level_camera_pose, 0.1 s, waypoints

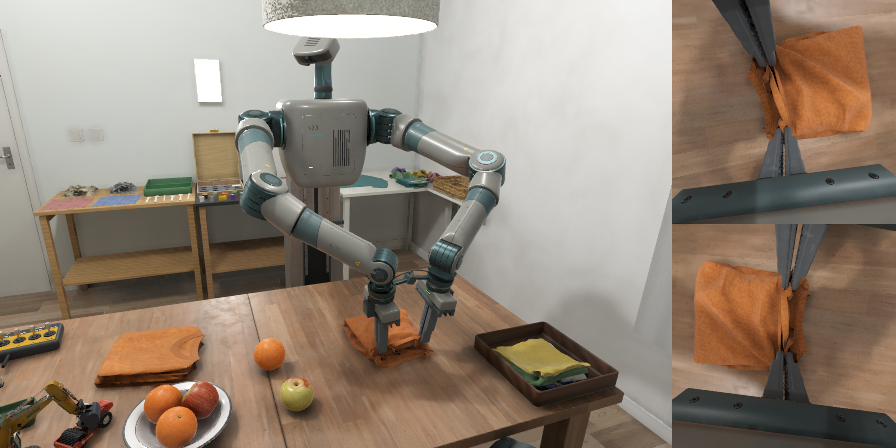R 124 665 951, 5 99 16, 29 14 -95, 4. L 250 665 999, -12 99 11, -29 -14 95, 4. Base. Camera 712, 0 32 95, 100 0 0
R531666488505599516529514405004 L562666500488599511471486595004 B500500500

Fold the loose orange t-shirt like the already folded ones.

R531668487505599515529513405000 L563669498488599510470487595006
